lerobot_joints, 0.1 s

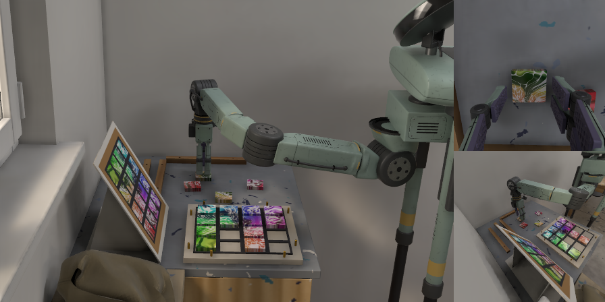R joints -14 99 84 83 81 97 109, 737 -265 45, 0 1 -100, -4 100 1, 58. Torso joints 544. Base. Camera 707 1609 847, -2 -93 -37, -100 1 3
{"j1.pos": -14.4, "j2.pos": 99.4, "j3.pos": 84.4, "j4.pos": 82.7, "j5.pos": 81.3, "j6.pos": 97.1, "j7.pos": 108.8, "grip.pos": 48, "t1.pos": 543.6, "forward.pos": 0.0, "left.pos": 0.0, "turn_left.pos": 0.0}

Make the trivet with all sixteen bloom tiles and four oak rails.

{"j1.pos": -14.8, "j2.pos": 99.1, "j3.pos": 84.4, "j4.pos": 83.1, "j5.pos": 81.5, "j6.pos": 96.6, "j7.pos": 108.5, "grip.pos": 48, "t1.pos": 543.6, "forward.pos": 0.0, "left.pos": 0.2, "turn_left.pos": 0.0}
